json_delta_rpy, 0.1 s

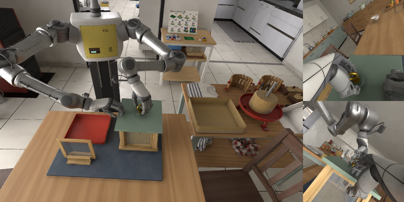R 598 31 203, 21 62 -76, 24 72 65, 40, tips 14 23 134, 25 79 136, 7 79 135, -11 79 131. L 634 143 242, 0 0 -100, -87 -50 0, 39, tips 14 -23 135, 25 -79 136, 6 -78 135, -11 -78 131. Base. Camera 1247 -18 859, -71 25 -66, 29 95 6

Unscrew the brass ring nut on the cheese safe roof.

{"right": {"position": {"x": -1.1, "y": -2.2, "z": 4.4}, "grip": 0.35}, "left": {"position": {"x": 1.4, "y": -0.5, "z": 1.1}, "rotation": {"roll": -1.4, "pitch": 1.7, "yaw": 0.0}}}
